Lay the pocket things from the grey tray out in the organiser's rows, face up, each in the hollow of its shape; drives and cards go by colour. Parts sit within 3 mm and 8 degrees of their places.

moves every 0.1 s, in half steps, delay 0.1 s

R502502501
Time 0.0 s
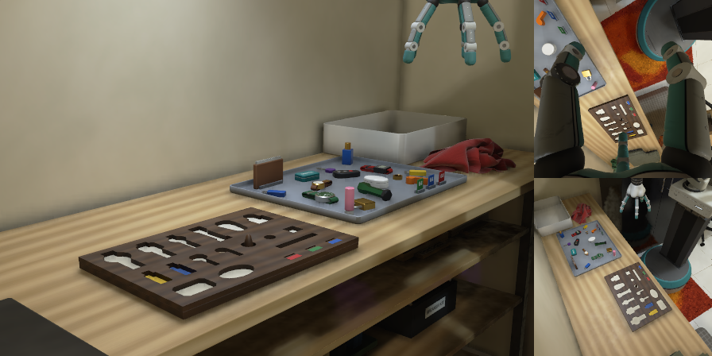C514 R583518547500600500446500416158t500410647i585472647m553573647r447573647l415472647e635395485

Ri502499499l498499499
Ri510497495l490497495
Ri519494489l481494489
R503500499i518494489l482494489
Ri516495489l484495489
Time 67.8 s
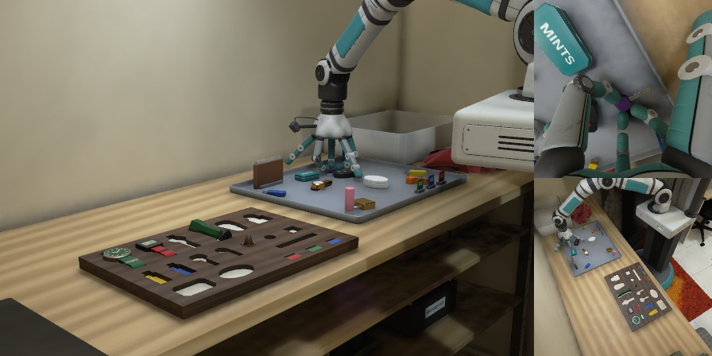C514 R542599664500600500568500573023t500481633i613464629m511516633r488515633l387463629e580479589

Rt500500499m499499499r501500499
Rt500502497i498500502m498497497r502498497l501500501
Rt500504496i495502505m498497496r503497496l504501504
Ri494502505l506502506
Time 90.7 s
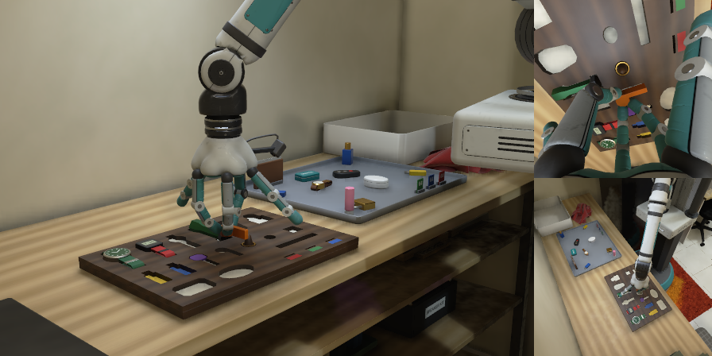C514 R482586508501600501452501412017t500483647i612463630m510513647r490512646l387463629e551449511

R501516498
R502506501
hold
hold
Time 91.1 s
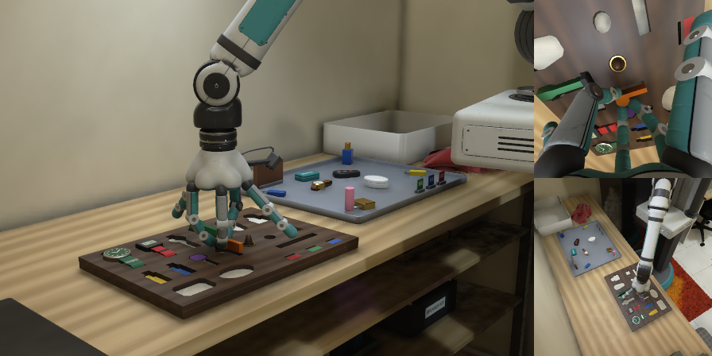C514 R481589507500600500452500412017t500483647i612463630m510513647r490512646l387463629e549452510

hold
hold
R503500503
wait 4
R502506501
R502510501
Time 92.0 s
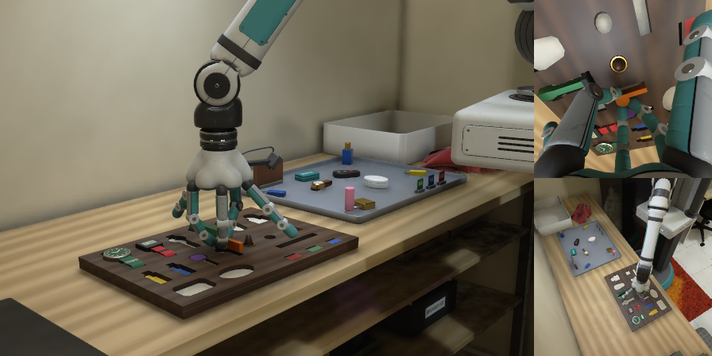C514 R481589507500600500452500412017t500483647i612463630m510513647r490512646l387463629e549452511

R502510501
R504508501500502500500
hold
hold
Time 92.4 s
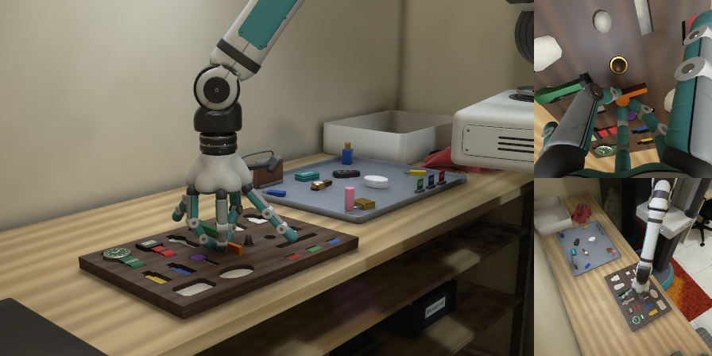C514 R481591507500600500452500412017t500483647i612463630m510513647r490512646l387463629e548453511

hold
Rt500501500m500501500r500501500
Rt500501500i501500500m500499500r500499500
Rt500499500m500501500r499500500
hold
Rt500499499i500500501m500501499r500501499
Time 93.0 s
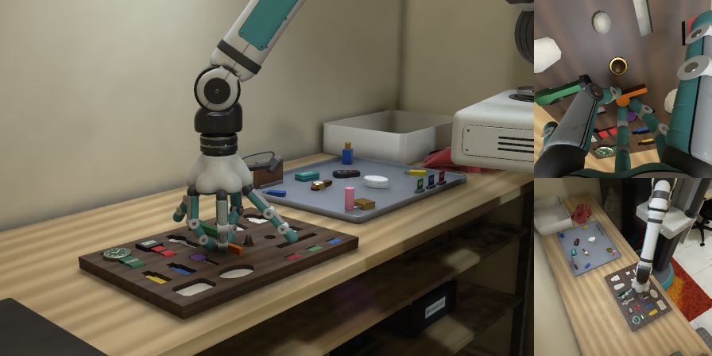C514 R481591507500600500452500413019t500482647i612464630m510513647r489513647l387463629e548453511

Rt500499500i498500502m501501500
Rt500495500i499500501m503504500r497505500
Ri499500500
Rt500497500i502500498
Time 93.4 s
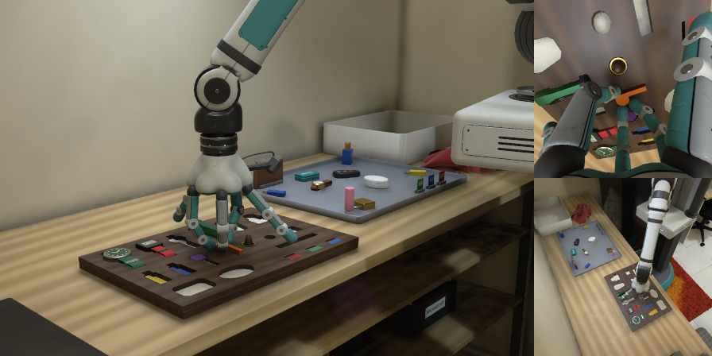C514 R481591507500600500452500413022t500480647i610464631m511515647r489514646l387463629e548453511

R502498501t500501500i504499497r499502500
R504484508500502500500t500498500m502504500r498503500
R507470517500506500500t500494500m504506500r496506500
R516462543500518500500t500490500m506508500r494508500
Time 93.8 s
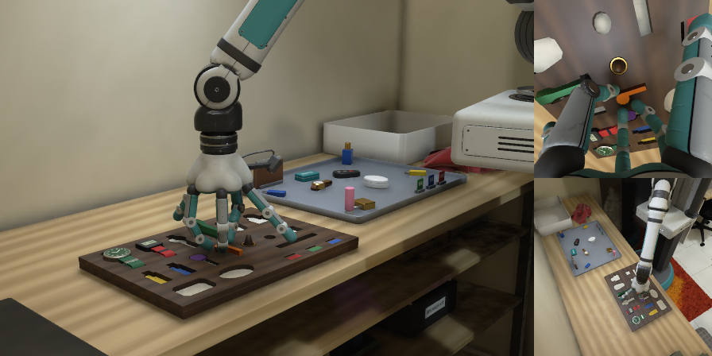C514 R481590508500600500451500413030t500477647i611464631m513518647r486518647l387463629e549452511

R524462571500530500500t500491500m506508500r495508500
R532468596500538500500m504505500
R537474608500544500500
R539478613500546500500
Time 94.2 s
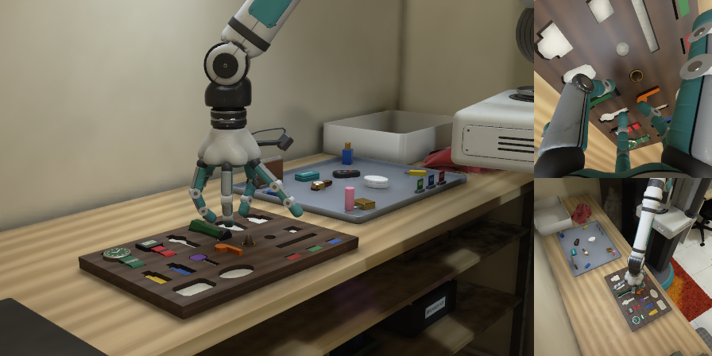C514 R485582522500600500435500424050t500467647i613463629m519527647r481527647l387463629e555446518

R539482615500548500500
R539488615500548500500
R538492617500548500500
R538494617503548499500
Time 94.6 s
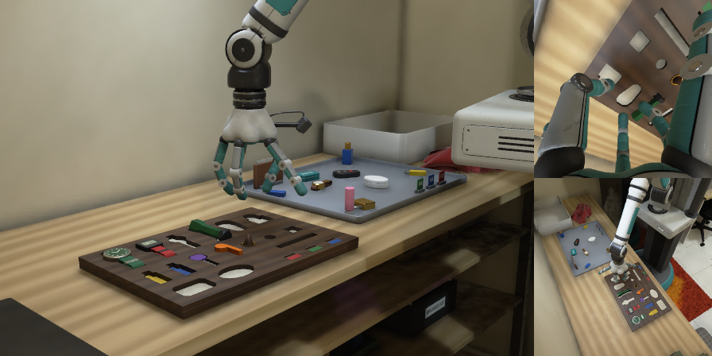C514 R493578546500600499412499452052t500466647i613463629m520527647r480528647l387463629e561442529

R538494617503548499500
R539496615500548500500
R538498617500548500500
R538500617502548501500
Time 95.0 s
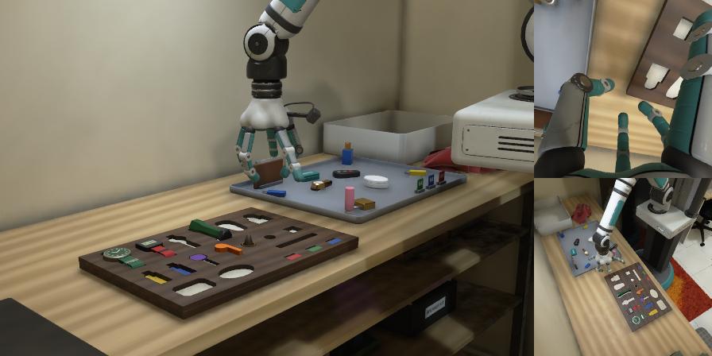C514 R501576571500600499401500486052t500466647i613463629m520527647r480528647l387463629e565442540

R539502615502548501500
R539502615502548501500
R538502617501546498500
R538502617501546498500
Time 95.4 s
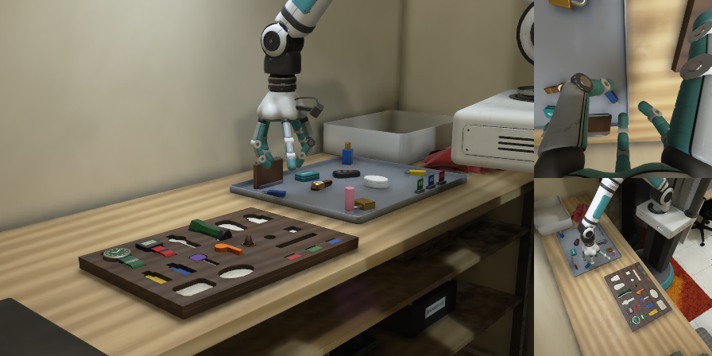C514 R509576597499600500403500522052t500466647i613463629m520527647r480528647l387463629e568445551

R538500617502548501500
R539500615502548501500
R537502613502548501500
R534508605502544501500
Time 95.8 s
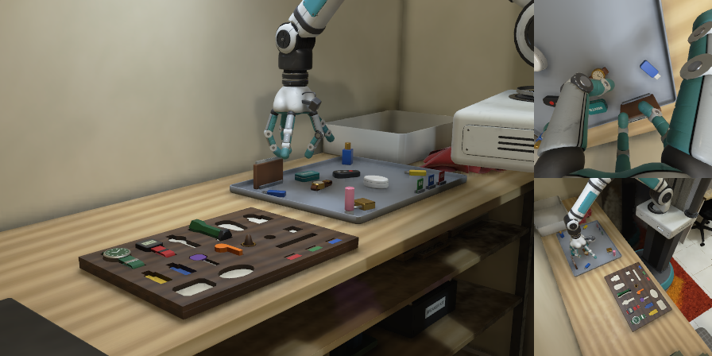C514 R517576622500600499416500555052t500466647i613463629m520527647r480528647l387463629e572452564

R531514592500538500500
R526524571500530500500
R518530550502520501500
R509538524503510499500
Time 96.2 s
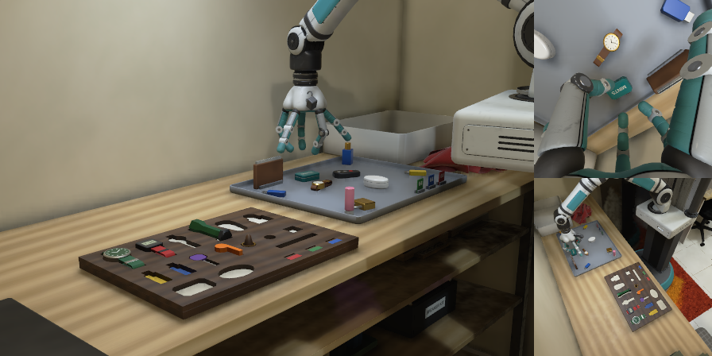C514 R524579642500600499436501577052t500466647i613463629m520527647r480528647l387463629e574461574

R504542506
R501540498
R501532498
R501518498
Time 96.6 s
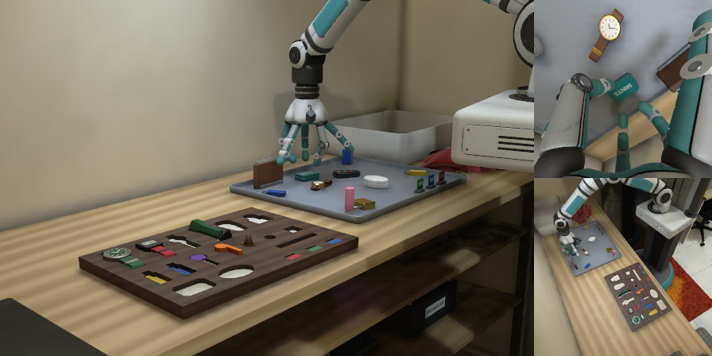C514 R525587645500600500439501579052t500466647i613463629m520527647r480528647l387463629e572467578

hold
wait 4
R501502498
hold
hold
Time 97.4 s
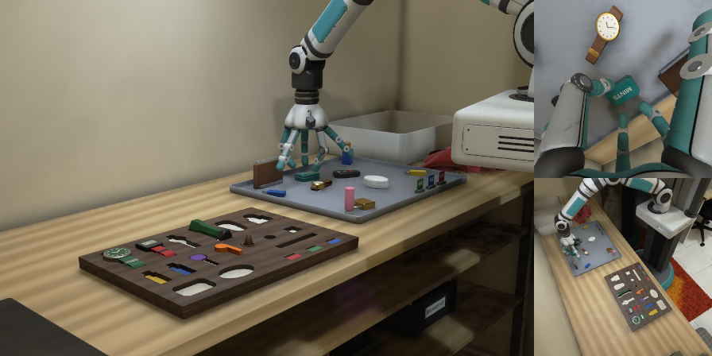C514 R525590645500600500439500579052t500466647i613463629m520527647r480528647l387463629e572468578

hold
R501502498
R501508498
R502512501
R502512501
R503512499
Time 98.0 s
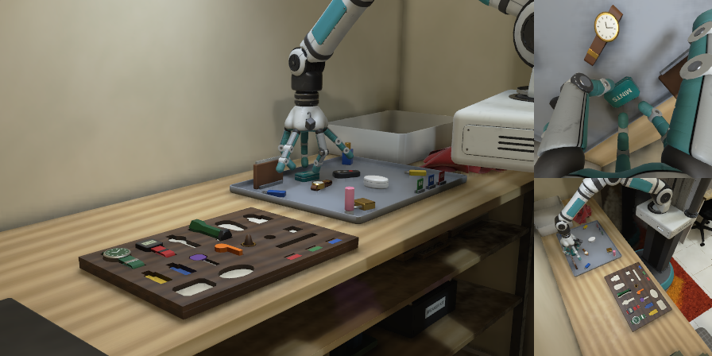C514 R525591645500600500439500579052t500466647i613463629m520527647r480528647l387463629e572469578

R501514498
R501514498
R500512500
R500508500
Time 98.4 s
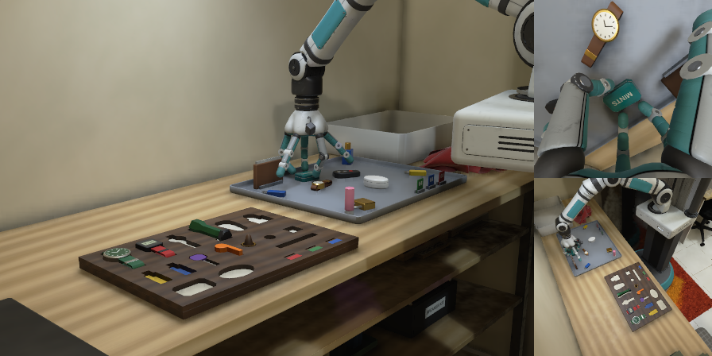C514 R525594645500600500439500579052t500466647i613463629m520527647r480528647l387463629e571470579

hold
hold
hold
Rt500508500m496494500r504494500
hold
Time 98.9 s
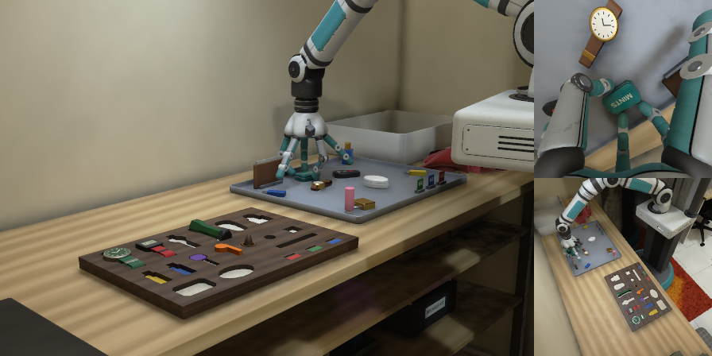C514 R525595645500600500439500579052t500466647i613463629m520527647r480528647l387463629e571471579

Rt500506500m496495500r504494500
Rr502497500
Rt500504499m497496499r503496499
Rt500505498m496494499r504494499
R503502499t500507497m495493498r504493498
Rt500508496m495492497r504492497
Rt500509495m496492496r503492496
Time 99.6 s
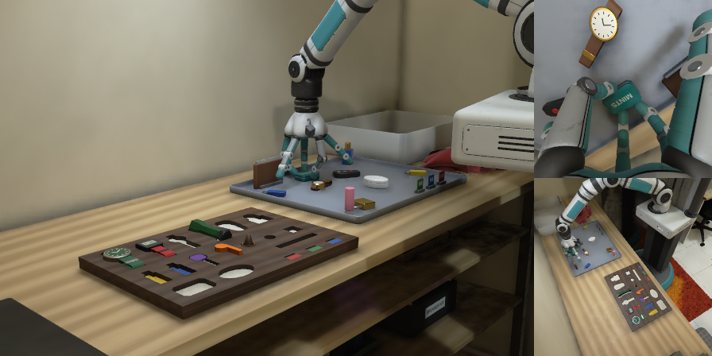C514 R525595645500600500439500579038t500472647i613463629m515522647r485522647l387463629e571471579

Rt500510495m498493496
hold
hold
R501480496
R499456491
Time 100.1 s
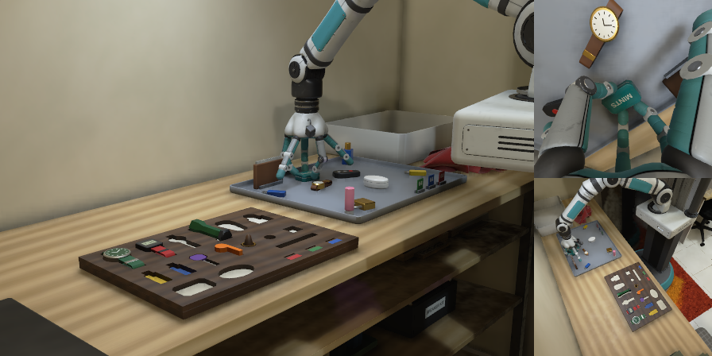C514 R525595645500600500439500579038t500472647i613463629m515521646r485521647l387463629e571471579

R493434470499498502500
R484426445
R475434414500498500500
R470454392
